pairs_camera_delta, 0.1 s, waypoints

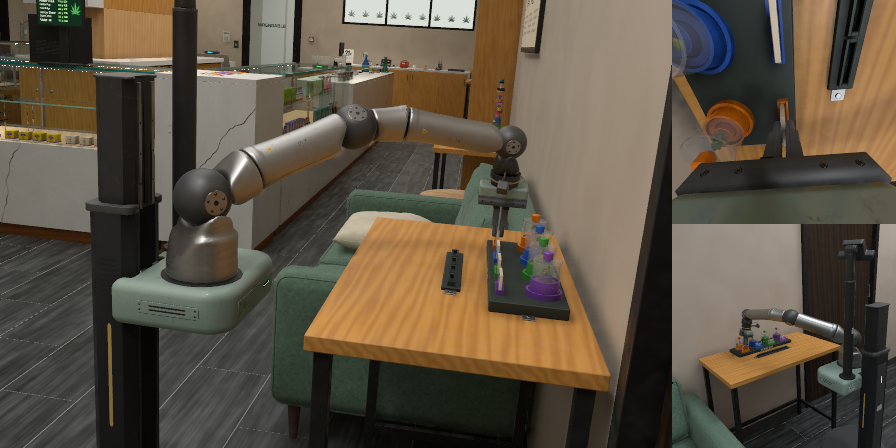R 391 17 1735, -3 91 41, -98 -10 16, 5. Base. Camera 488, 6 -97 -25

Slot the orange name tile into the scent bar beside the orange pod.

position x=+0 y=+6 z=+1 rotation rx=+0.3 ry=+0.6 rz=-0.3 grip=-5 | base forward=+0 left=+0 turn_left=+0.0
